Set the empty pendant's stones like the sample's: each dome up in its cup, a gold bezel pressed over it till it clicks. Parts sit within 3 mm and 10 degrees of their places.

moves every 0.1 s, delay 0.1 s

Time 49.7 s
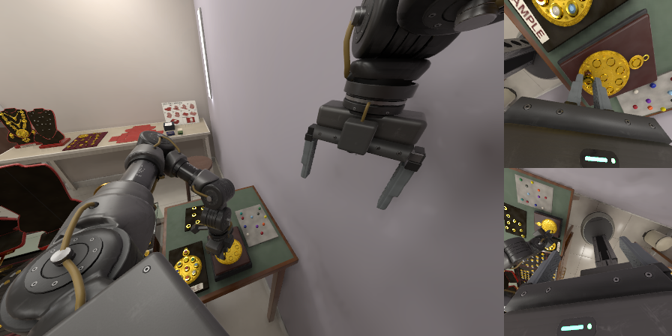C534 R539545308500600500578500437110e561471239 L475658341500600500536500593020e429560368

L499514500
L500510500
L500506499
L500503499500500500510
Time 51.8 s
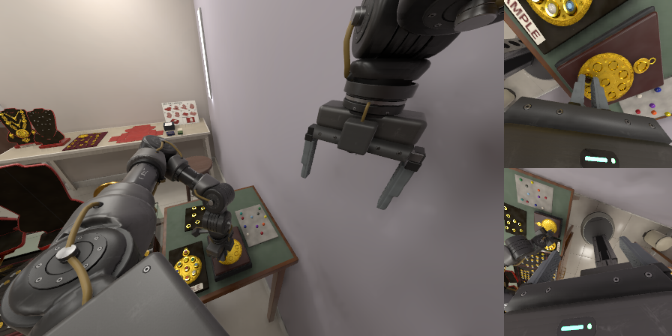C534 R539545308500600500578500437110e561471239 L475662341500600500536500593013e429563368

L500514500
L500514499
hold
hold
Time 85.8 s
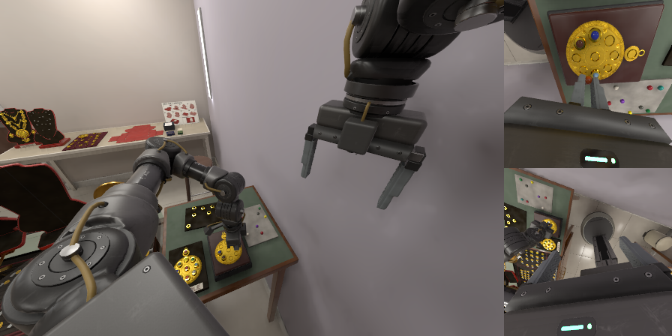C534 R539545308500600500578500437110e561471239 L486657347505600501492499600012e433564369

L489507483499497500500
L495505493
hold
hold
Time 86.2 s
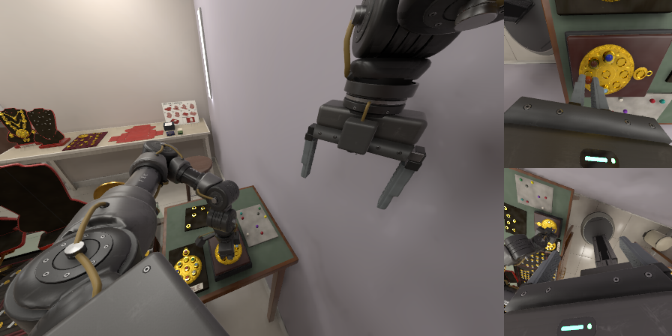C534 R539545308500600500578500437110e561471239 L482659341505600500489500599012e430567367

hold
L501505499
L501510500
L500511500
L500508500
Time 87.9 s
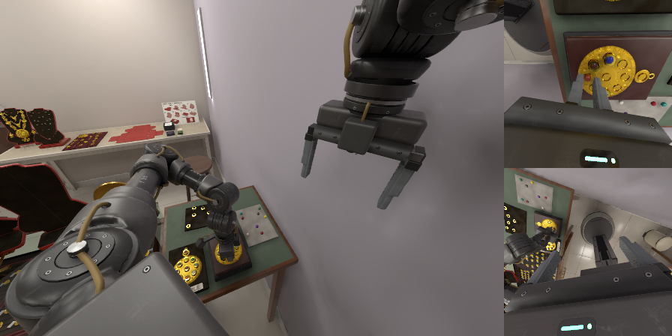C534 R539545308500600500578500437110e561471239 L481660341504600500488500599018e430569367

L467491523
L461495529500500501500e453485482
L458499531
L459502532
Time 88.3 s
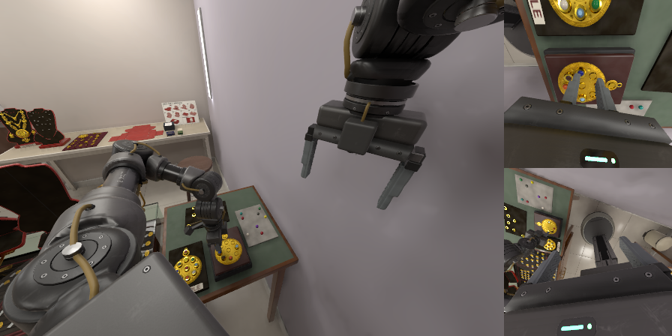C534 R539545308500600500578500437110e561472239 L468657351503600500488500599029e414564362

L459504531500500501500
L459505531
L459507531
L459509531500500501500
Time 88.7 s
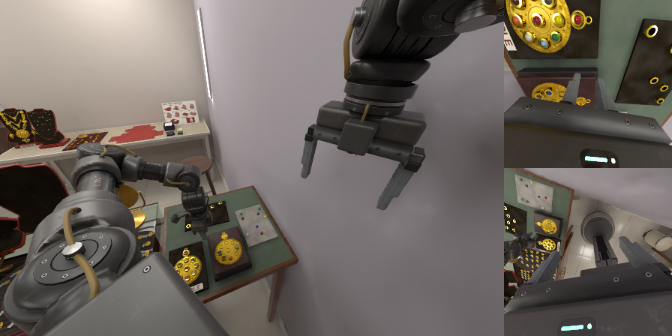C534 R539546308500600500578500437110e561471239 L451659365503600500488500599029e398561353

L460512531500500502500
L461513530
L464515528
L468516525501500501500
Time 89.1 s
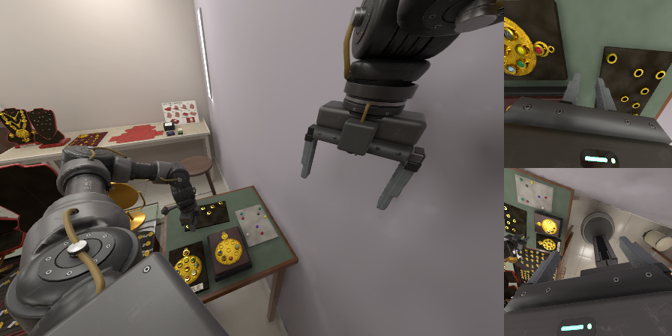C534 R539546308500600500578500437110e561471239 L434664377501600499488501599029e393561348

L477514517
L486511511
L493506505
hold
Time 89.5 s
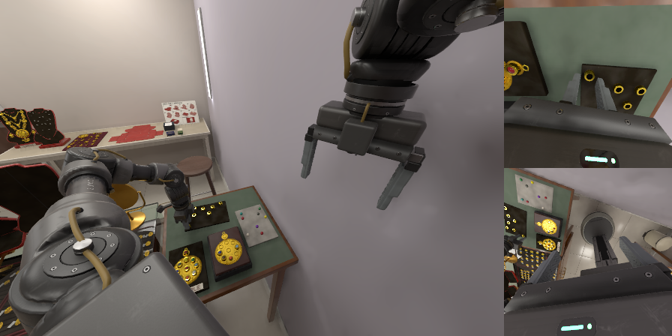C534 R539546308500600500578500437110e561471239 L426670384500600500488500599029e393563348

hold
hold
hold
L501506500
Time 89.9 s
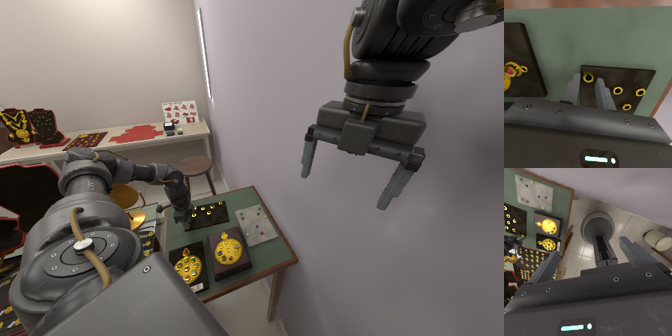C534 R539546308500600500578500437110e561471239 L425670384500600500488500599029e393563348

L501511501
L501510500
L500505500
L499502500
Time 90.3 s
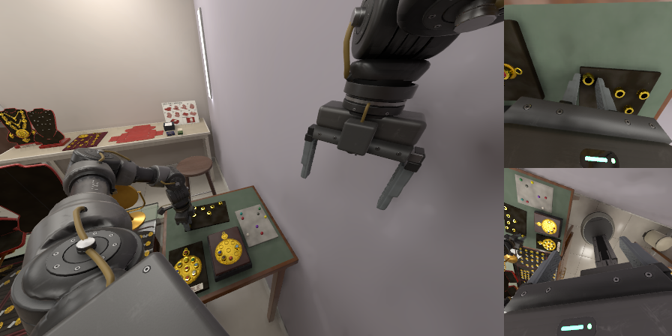C534 R539546308500600500578500437110e561471239 L426674384500600500488500599029e394564349

hold
L500500499
L501500499500500500471
hold
hold
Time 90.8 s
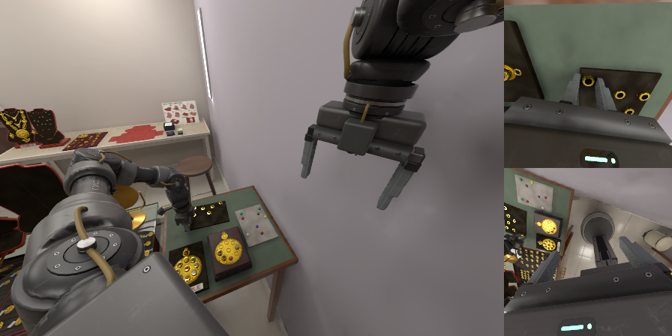C534 R539546308500600500578500437110e561471239 L425674384500600500488500599029e395564349

hold
L500498500
L500492500
L501485499
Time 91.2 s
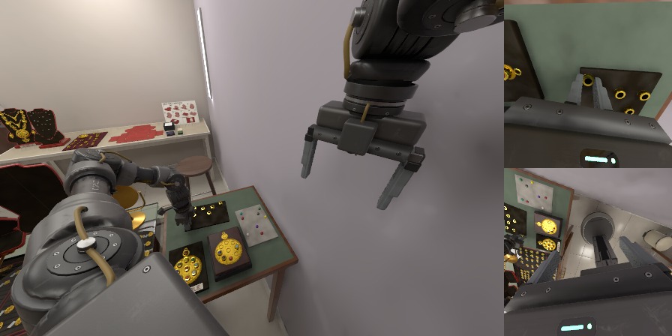C534 R539546308500600500578500437110e561471239 L426674384500600500488500599020e395564349

L509479493
L519477485
L529479477
L536480473
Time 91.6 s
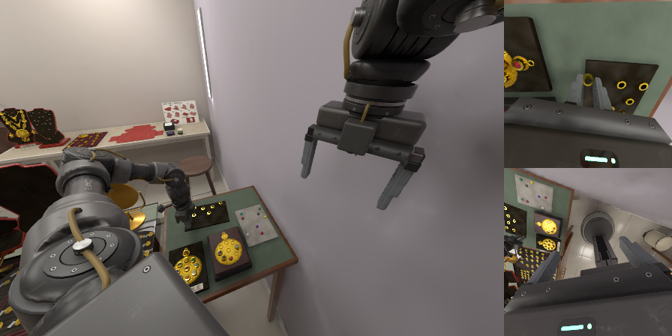C534 R539546308500600500578500437110e561471239 L429666382500600500488500599020e392562347

L540482470e510496510
L540485470
L541488469
L541490467
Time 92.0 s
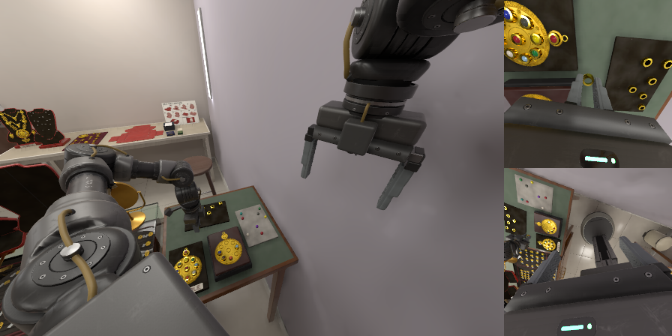C534 R539546308500600500578500437110e561471239 L445659370500600501488499599020e395560350

L542492468
L542494468
L543496468
L542498468e548504524
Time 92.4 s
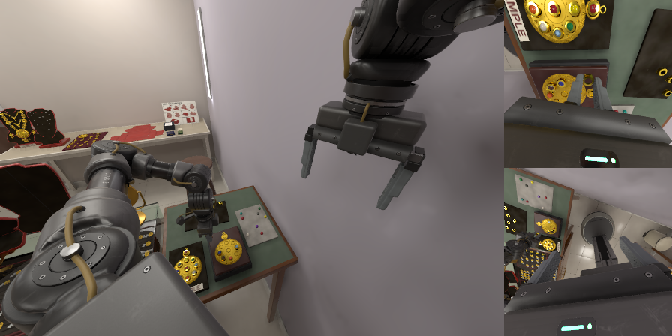C534 R539545308500600500578500437110e561471239 L462655356500600501488499599020e407562358

L539501470
L535504473e550504518
L526507480e542500513
L517507487
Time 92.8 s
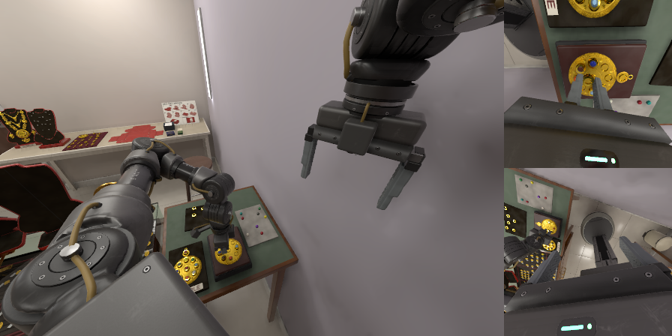C534 R539545308500600500578500437110e561471239 L478656344500600500488500599020e427564367

L507504494
hold
hold
hold
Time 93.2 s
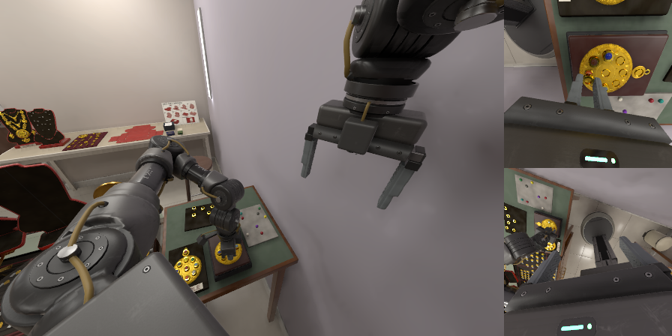C534 R539545308500600500578500437110e561471239 L482657340500600500488500599020e435564369

hold
L501507500
L501514500
L500514500
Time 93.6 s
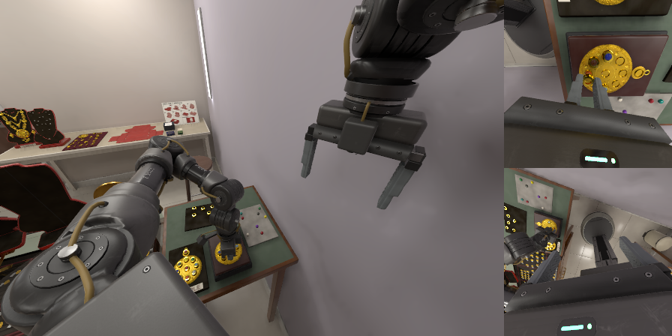C534 R539545308500600500578500437110e561471239 L482658341500600500488500599020e435565369

L499510500
L500506500
L500503500500500500510
L501502500500500500505
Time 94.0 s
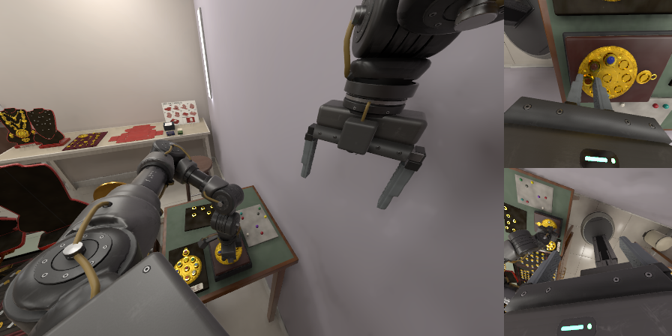C534 R539545308500600500578500437110e561471239 L482663341500600500488500599020e435568368

hold
hold
L500500500
hold
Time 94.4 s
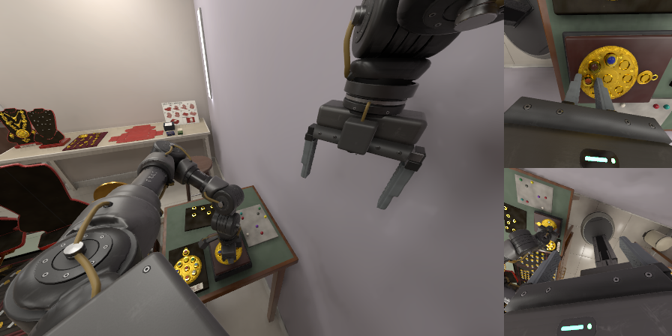C534 R539545308500600500578500437110e561471239 L482664341500600500488500599025e435568369

L500498499
L500493499
L500489500
L500491500
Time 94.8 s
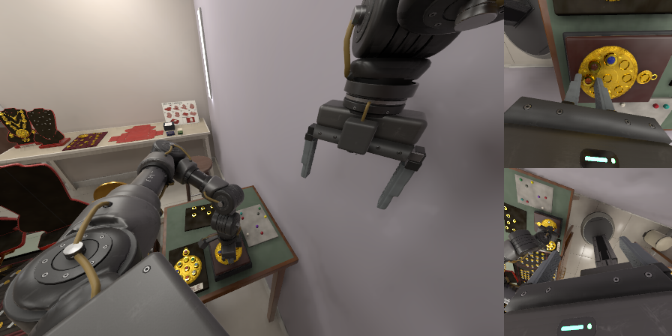C534 R539545308500600500578500437110e561471239 L482662341500600500488500599025e435567369

L500497500500500500488
L500501500
L500503500
L500504500
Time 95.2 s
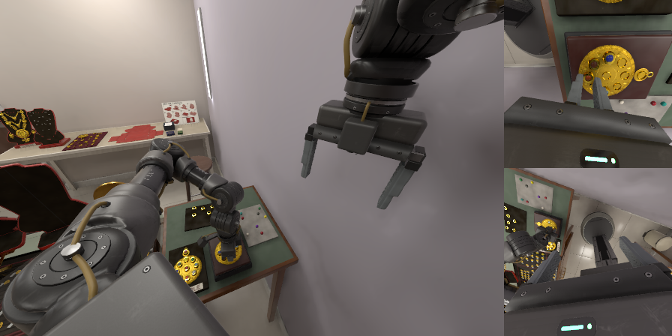C534 R539545308500600500578500437110e561471239 L482660341500600500488500599013e435566369

L500505500
L500507500
L500509499
L500512499
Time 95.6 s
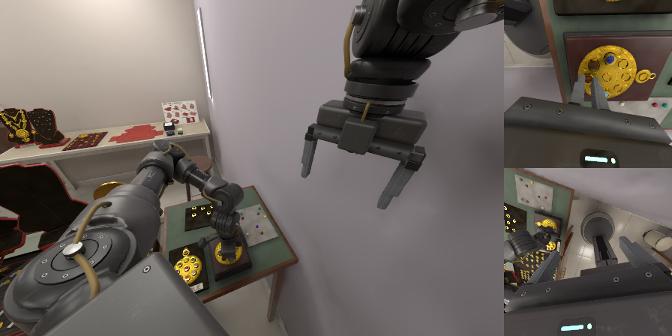C534 R539545308500600500578500437110e561471239 L482662341500600500488500599013e435567369

L500514500
L500515500
hold
hold
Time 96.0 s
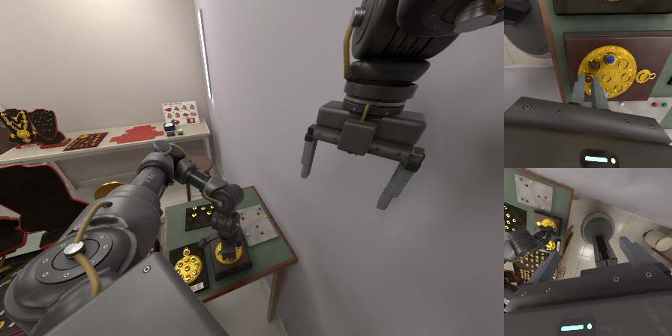C534 R539545308500600500578500437110e561472240 L482663342500600501488499599013e435568370

L500506499
L500498499
L500490499
L501484502500500500509
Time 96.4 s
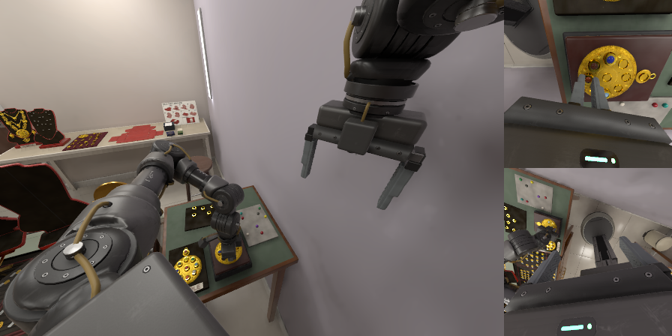C534 R539545308500600500578500437110e561471239 L482662341500600500488500599013e435567368

L506482512500498499500
L512484525501496498500e495485500
L517490540501495498500e496486501
L520496550501494497500e501492500
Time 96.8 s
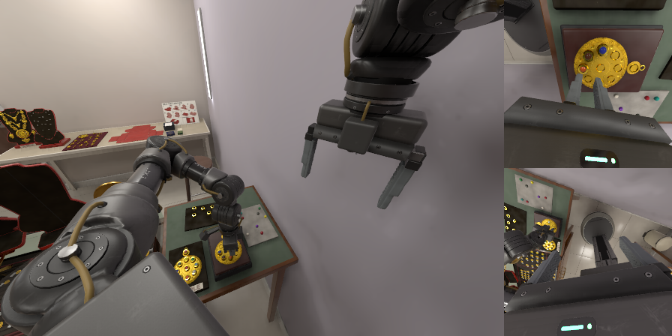C534 R539545308500600500578500437110e561471239 L485656346502600501485500599022e433563369

L522501555501494497500e504497501
L522503554502494497500e508500502
L522506552502494497500e514501503
L522508551502494496500
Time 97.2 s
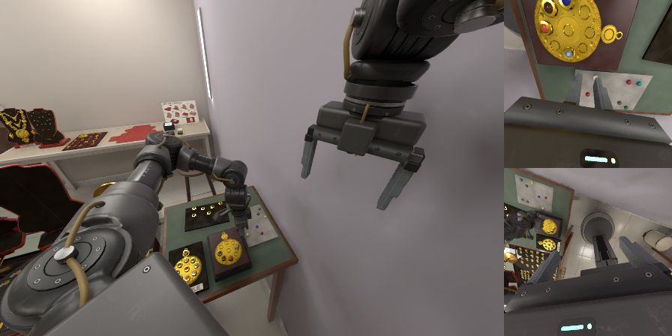C534 R539546308500600500578500437110e561471238 L493656367505600502477499597022e435561369

L522510552502493496500
L521513552501493497500
L522515552501494497500
L522517551502494496500
